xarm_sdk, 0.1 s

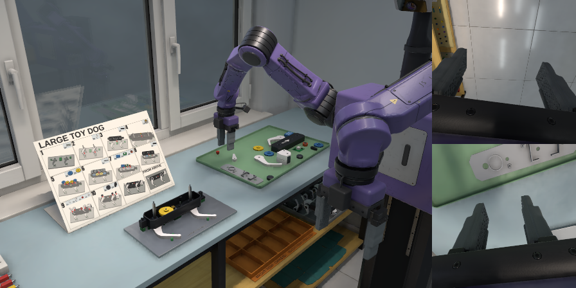R 183 -597 850, 1 1 -100, -2 100 1, 46. L 492 151 1017, 0 0 -100, 0 100 0, 94. Base. Camera 1026 476 1461, -54 -73 -41, -80 60 -1
right.set_servo_cartesian([182.8, -597.2, 850.2, 179.7, 0.5, -178.9])
right.set_gripper_position(414)
left.set_servo_cartesian([491.8, 150.7, 1016.8, -180.0, -0.1, 180.0])
left.set_gripper_position(850)
base.move(0.0, 0.0, 0.0)

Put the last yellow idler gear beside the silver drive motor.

right.set_servo_cartesian([102.5, -628.3, 850.0, 179.8, -0.2, -180.4])
left.set_servo_cartesian([491.7, 150.6, 1017.0, -180.0, 0.0, 180.0])
